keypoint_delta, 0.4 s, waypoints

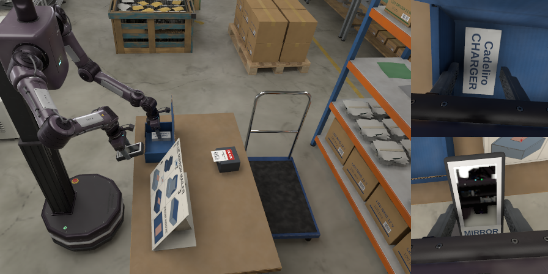R -307 1120 1034, 34 94 4, 12 0 -99, 69. L -190 1240 1308, 21 98 3, 13 0 -99, 64. Base. Camera 1288, 5 69 72, 100 -6 0

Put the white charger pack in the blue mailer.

R500499500501501492498501509 L488498524500499496499499505 B500500500
